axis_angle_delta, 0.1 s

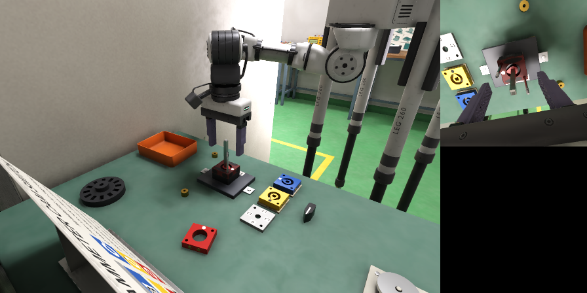R 682 44 107, -1 0 -100, 39 -92 0, 73. Base. Camera 945 509 390, -41 -78 -47, -88 48 -1

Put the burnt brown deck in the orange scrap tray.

position: -0.1 0.1 -3.4; rotation: -0.97 -0.17 0.19 0.1
base: 0.0 0.0 0.0
